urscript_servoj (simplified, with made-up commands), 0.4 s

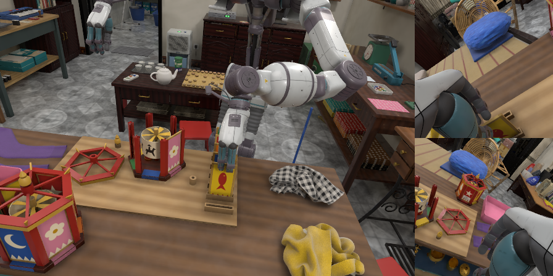R joints 67 84 -56 117 -108 58 -154, 603 -437 345, 0 0 -100, 98 18 0, 26, tips 22 35 153, 30 82 155, 6 81 154. L joints 64 37 -58 91 27 -81 65, 805 211 163, -1 0 -100, -94 -35 1, 11, tips 21 -42 153, 30 -73 155, 6 -73 154. Torso joints 549. Camera 1465 425 694, -77 -33 -54, -44 89 8
right: servoj([1.1735, 1.4631, -0.9722, 2.0434, -1.8876, 1.0052, -2.6864])
right: rq_move(199)
right: set_thumb([0.022, 0.035, 0.153])
right: set_index([0.030, 0.082, 0.155])
right: set_middle([0.006, 0.081, 0.154])
left: servoj([1.1102, 0.6373, -1.0093, 1.5820, 0.4753, -1.4113, 1.1373])
left: rq_move(232)
left: set_thumb([0.021, -0.042, 0.153])
left: set_index([0.030, -0.073, 0.155])
left: set_middle([0.006, -0.073, 0.154])
set_torso([0.549])

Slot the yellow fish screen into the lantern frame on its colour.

right: servoj([1.1731, 1.4623, -0.9727, 2.0425, -1.8878, 1.0055, -2.6865])
left: servoj([1.1028, 0.6354, -1.0109, 1.5779, 0.4687, -1.4024, 1.1397])
left: rq_move(255)
left: set_thumb([0.021, -0.046, 0.153])
left: set_index([0.030, -0.064, 0.155])
left: set_middle([0.006, -0.065, 0.155])
